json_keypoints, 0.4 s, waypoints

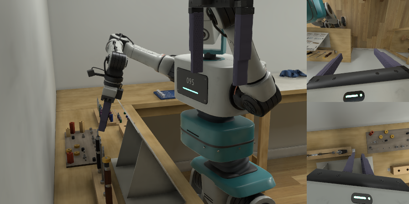R 409 -208 190, 24 -11 -96, -43 -91 0, 25. L 383 485 508, 0 0 -100, 0 100 0, 128. Base. Camera 770 1033 635, -41 -87 -27, -90 43 -2
{"right": {"points": [379.7, -195.2, 306.0, 418.4, -188.0, 190.4, 399.2, -228.8, 190.3]}, "left": {"points": [383.3, 484.7, 628.2, 383.6, 558.9, 508.4, 383.3, 410.9, 508.1]}, "base": [0.0, 0.0, 0.000]}

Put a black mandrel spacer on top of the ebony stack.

{"right": {"points": [405.0, -322.1, 252.7, 442.5, -333.4, 137.1, 406.6, -360.8, 136.9]}, "left": {"points": [383.0, 485.0, 628.2, 383.3, 559.3, 508.4, 383.0, 411.3, 508.1]}, "base": [-0.1, 0.0, 0.000]}
